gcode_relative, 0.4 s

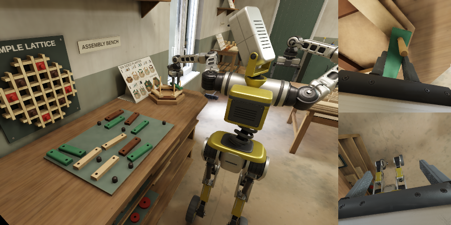R 378 -142 295, 0 0 -100, 0 -100 0, 110. L 377 581 99, 0 0 -100, 87 -50 0, 35. Base. Camera -909 -13 632, 78 39 -49, 46 -88 3

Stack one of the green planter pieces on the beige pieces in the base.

T2 G91 G1 X-0.1 Y0.2 Z-10.9 A0.0 B0.0 C0.0 S47.9
